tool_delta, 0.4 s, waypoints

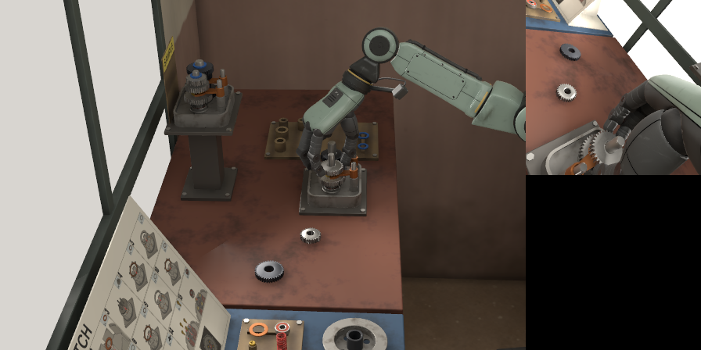R 93 984 1529, 0 100 0, -91 0 -41, 42, tips 20 24 149, 31 86 150, 8 85 150, -13 52 68. Base. Camera 1079, -3 55 83, 100 5 0

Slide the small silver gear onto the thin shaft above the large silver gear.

R501501477500500500505t500498500i500503500m500504500r500498506 B500500500
